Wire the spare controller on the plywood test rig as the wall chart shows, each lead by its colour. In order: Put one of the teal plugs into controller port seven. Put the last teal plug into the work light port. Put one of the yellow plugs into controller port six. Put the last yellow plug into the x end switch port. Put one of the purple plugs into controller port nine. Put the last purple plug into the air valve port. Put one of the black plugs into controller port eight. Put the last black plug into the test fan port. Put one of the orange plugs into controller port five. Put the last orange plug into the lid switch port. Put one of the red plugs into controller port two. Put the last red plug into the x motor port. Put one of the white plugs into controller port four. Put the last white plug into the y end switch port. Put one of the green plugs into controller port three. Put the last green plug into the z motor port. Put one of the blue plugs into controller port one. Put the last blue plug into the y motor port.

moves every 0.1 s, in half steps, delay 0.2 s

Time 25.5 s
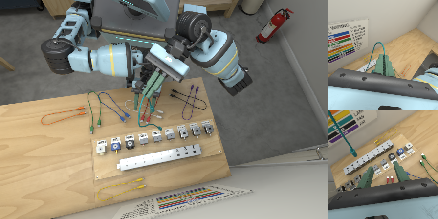C570 R491681313488574434402500518056e422636344 L494618302447551433421497561003e578645333

R500508493
hold
hold
hold
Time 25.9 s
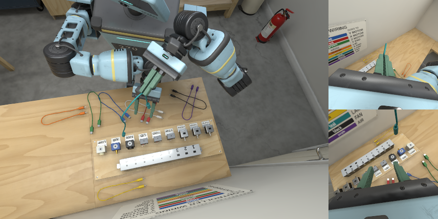C570 R491685309487574434402500519056e422639343 L493618303446550432422500562003e577645333

hold
hold
hold
hold
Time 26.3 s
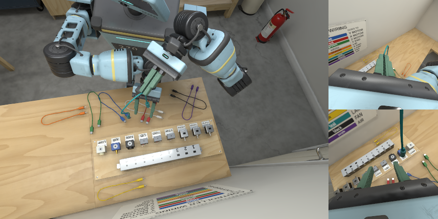C570 R491685309487574434402500519056e422639343 L493618303446550432422500562003e577645333

hold
hold
hold
hold
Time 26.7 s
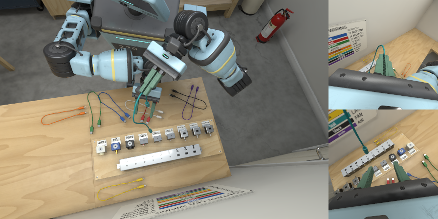C570 R491685310487574434402500519056e422639343 L493618303446550432422500562003e577645333

hold
hold
hold
hold
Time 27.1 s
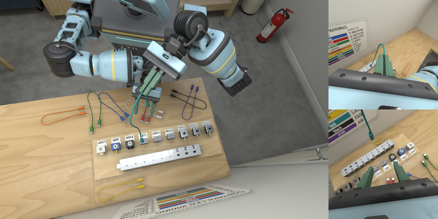C570 R491685310487574434402500519056e422639343 L493618303446550432422500562003e577645333

hold
hold
hold
hold
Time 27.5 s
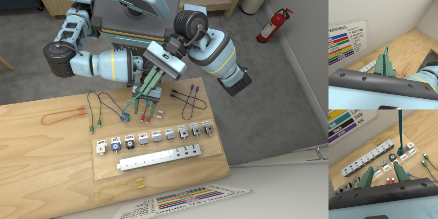C570 R491685310487574434402500519056e422639343 L493618303446550432422500562003e577645333

hold
hold
hold
hold
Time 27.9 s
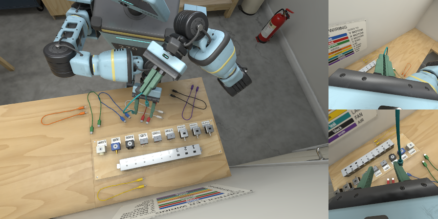C570 R491685310487574434402500519056e422639343 L493618303446550432422500562003e577645333

hold
hold
hold
hold
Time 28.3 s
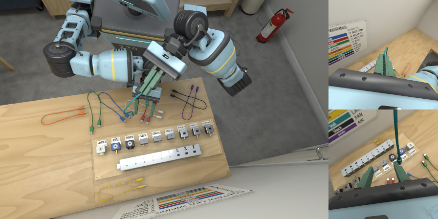C570 R491685310487574434402500519056e422639343 L493618303446550432422500562003e577645333

hold
hold
hold
hold
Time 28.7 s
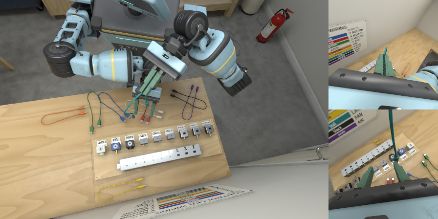C570 R491685310487574434402500519056e422639343 L493618303446550432422500562003e577645333

hold
hold
hold
hold
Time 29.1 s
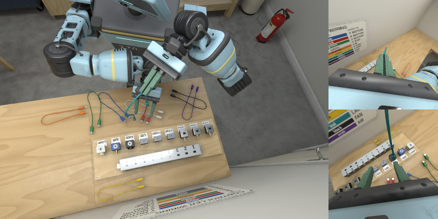C570 R491685310487574434402500519056e422639343 L493618303446550432422500562003e577645333

hold
hold
hold
hold
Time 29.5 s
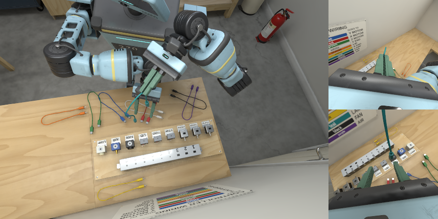C570 R491685310487574434402500519056e422639343 L493618303446550432422500562003e577645333

hold
hold
hold
hold
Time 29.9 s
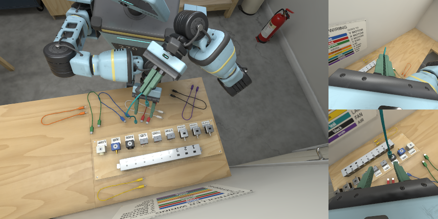C570 R491685310487574434402500519056e422639343 L493618303446550432422500562003e577645333

hold
hold
hold
hold
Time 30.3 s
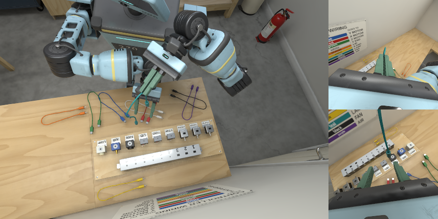C570 R491685310487574434402500519056e422639343 L493618303446550432422500562003e577645333

hold
hold
hold
hold
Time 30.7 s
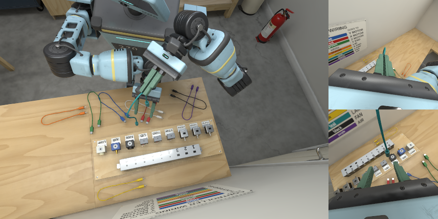C570 R491685310487574434402500519056e422639343 L493618303446550432422500562003e577645333

hold
hold
hold
hold
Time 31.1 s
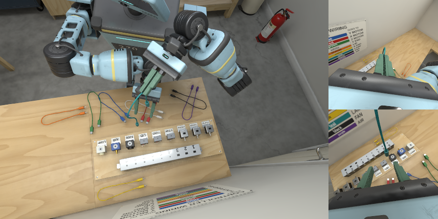C570 R491685310487574434402500519056e422639343 L493618303446550432422500562003e577645333

hold
hold
hold
hold
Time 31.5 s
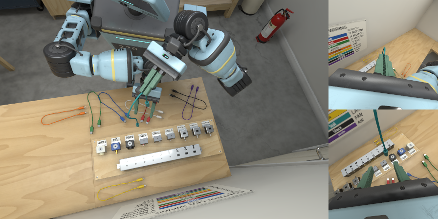C570 R491685310487574434402500519056e422639343 L493618303446550432422500562003e577645333

hold
hold
hold
hold
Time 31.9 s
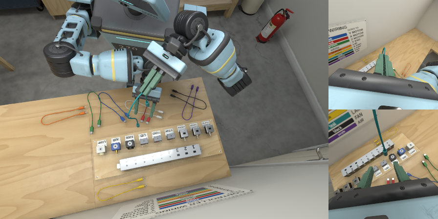C570 R491685310487574434402500519056e422639343 L493618303446550432422500562003e577645333

hold
hold
hold
hold
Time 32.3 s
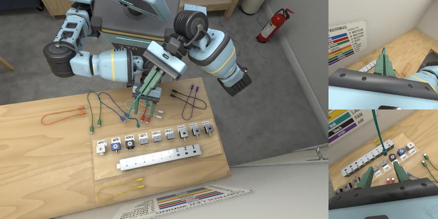C570 R491685310487574434402500519056e422639343 L493618303446550432422500562003e577645333

hold
hold
hold
hold
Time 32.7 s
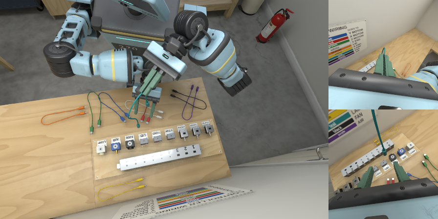C570 R491685310487574434402500519056e422639343 L493618303446550432422500562003e577645333

hold
hold
hold
hold
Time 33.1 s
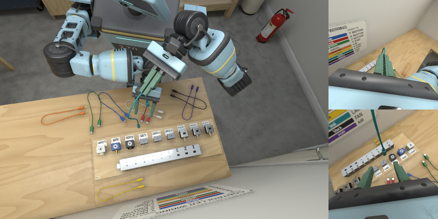C570 R491685310487574434402500519056e422639343 L493618303446550432422500562003e577645333

hold
hold
hold
hold
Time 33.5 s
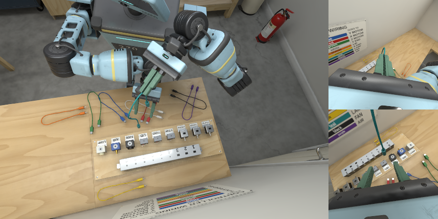C570 R491685310487574434402500519056e422639343 L493618303446550432422500562003e577645333

hold
hold
hold
hold
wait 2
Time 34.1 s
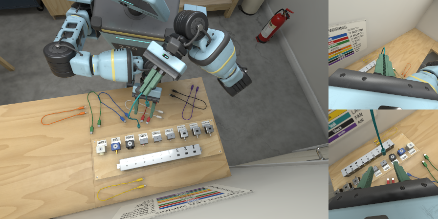C570 R491685310487574434402500519056e422639343 L493618303446550432422500562003e577645333

hold
hold
hold
hold
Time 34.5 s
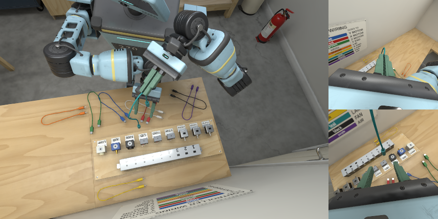C570 R491685310487574434402500519056e422639343 L493618303446550432422500562003e577645333

R496500492498500499492
R491500481498500499484
R485502465496500499500
R482504456496500499500
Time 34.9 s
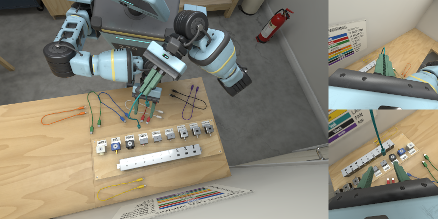C570 R491685309488574434402501519052e421639343 L493618303446550432422500562003e577645333

R483506454497500498500
R487508459
R492506473
R495504482498500499460
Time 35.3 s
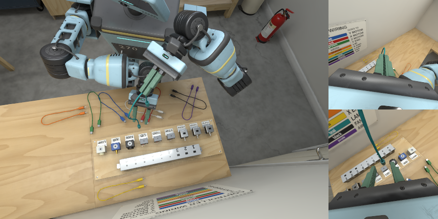C570 R488686300488572432402502519040e418641343 L493618303446550432422500562003e577645333

hold
hold
hold
hold
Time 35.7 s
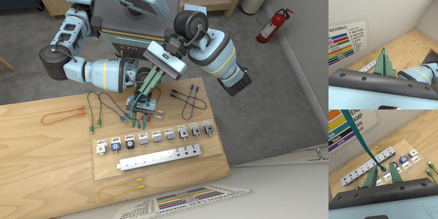C570 R487687296489572432402503519026e417643342 L493618303446550432422500562003e577645333

hold
R500500497502498501500 L501502498
R503502485505488503500e492498501 L502514490501498498500
R507504466509474501500e483502500 L508530479501496498500
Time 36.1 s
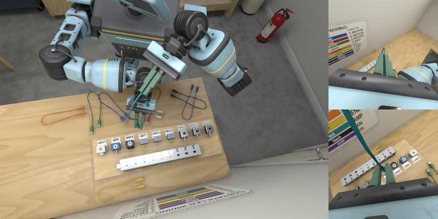C570 R487687296489572431402503519013e417643342 L493618303446550432422500562003e577645333

R512512438513456502500e475518497 L514552459500492500500e523534502
R515522415515442503500e476536493 L521572442500488500500
R517530409513434502500e481544492 L525576437500488500500
R518546415507434500500e487556491 L525582437503488500500
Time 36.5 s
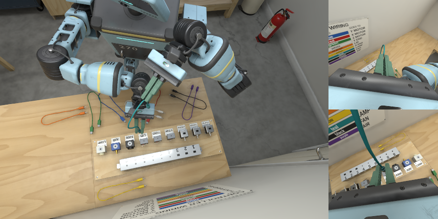C570 R488689289500576435400500500013e414645342 L494625298448550431420500560003e580649333

R516556428501436496500 L524576441500488500500
R514566441496438495500 L523574443500488500500
R512578455493440495500 L521574442500486500500
R511588466490444493500 L522576440500486500500
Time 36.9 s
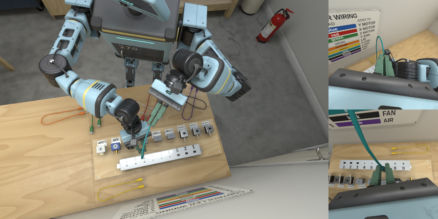C570 R492698271528580447411501454013e411656340 L500642285455551427415500552003e586660334

R508588479490458493500 L523572443499488502500
R505580489493474495500 L520564451499490502500
R504558498495486497500e505536503 L515546464498492499500
R502538501 L510528478
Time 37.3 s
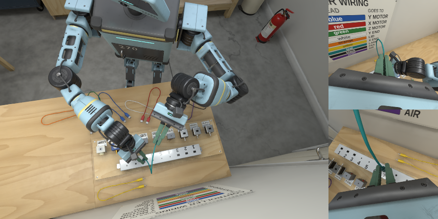C570 R494715263550576458436501423013e412673340 L505658272462551423410500544003e588670336

R499518502500500500500 L504514491500498500500
hold
R500500500
hold
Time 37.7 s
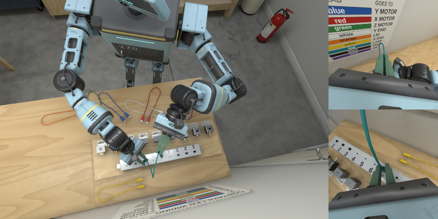C570 R495724262554574460441500420013e412679340 L507666267465550421409500540003e589674337

hold
hold
hold
hold
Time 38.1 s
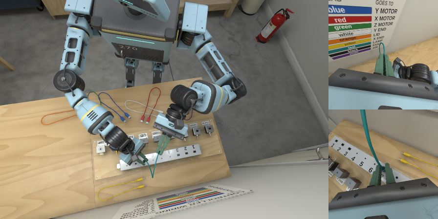C570 R495724262554574460440500420013e412679340 L507666267465550421408500540003e589674337

hold
hold
hold
hold
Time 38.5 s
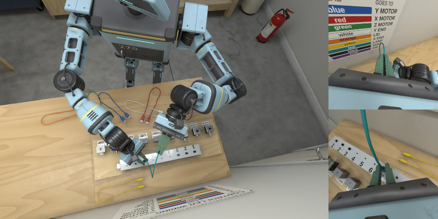C570 R495724262554574460440500420013e412679340 L507666267465550421408500540003e589674337

hold
R501504498501500498500
R502508497
R501510498
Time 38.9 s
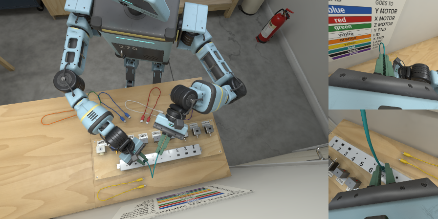C570 R495724262554574460440500420013e412679340 L507666267465550421409500540003e589674337

R500508500
R500508500
R500510500
R500510500
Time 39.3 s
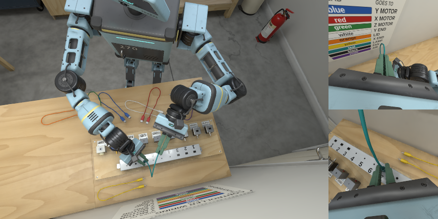C570 R495726262554574460440501420013e413680340 L507666267465550421409500540003e589674337

R500512500
R500512500
hold
hold
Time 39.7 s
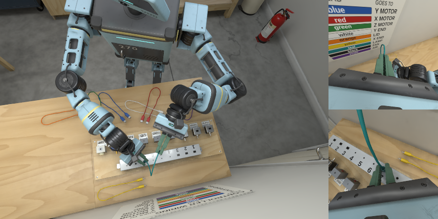C570 R495727262555574460440501420013e413681341 L507666267465550421409500540003e589674337

hold
R500512500
R500516500503500502500
R500520497
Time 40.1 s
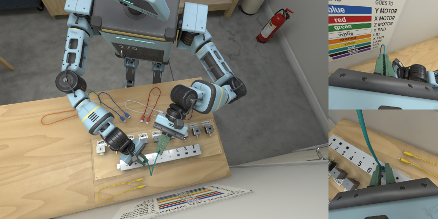C570 R495728262555573460440501420013e413681341 L507666267465550421409500540003e589674337

R498524499502500504500
R498526499
R498528499
hold
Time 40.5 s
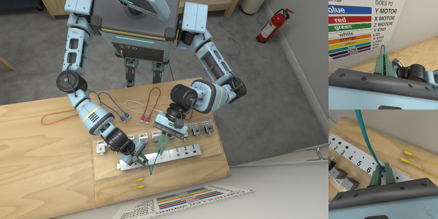C570 R495729262554574460440501420013e414681341 L507666267465550421408500540003e589674337

hold
R498514499503500502500
R498506499502500501500
R498504499
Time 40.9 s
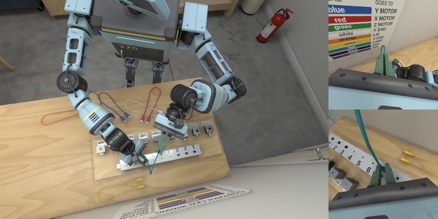C570 R495729262555574460440501420013e414682341 L507666267465550421408500540003e589674337

hold
hold
hold
hold
